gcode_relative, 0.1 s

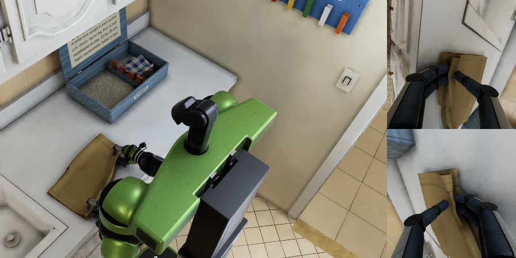R 455 -145 31, 68 4 -73, -73 -4 -68, 10, tips 0 -14 145, 12 13 146, -12 13 146. L 351 110 29, 66 15 -73, 72 16 68, 8, tips 0 13 145, 12 -12 146, -12 -12 146. Base. Camera -259 630 1539, 28 -58 -77, -79 -59 15

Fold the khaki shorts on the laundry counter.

T1 G91 G1 X-4.4 Y-0.7 Z-0.9 A-0.2 B3.5 C-0.9 S21.9
T1 M100 (thumb) 0.0 -1.6 -0.1
T1 M100 (index) 0.0 2.5 0.6
T1 M100 (middle) 0.0 2.4 0.5
T2 G91 G1 X-4.0 Y-0.2 Z-0.9 A-0.7 B3.4 C-0.3 S21.5
T2 M100 (thumb) 0.0 2.7 0.2
T2 M100 (index) 0.0 -2.4 0.7
T2 M100 (middle) 0.0 -2.1 0.4
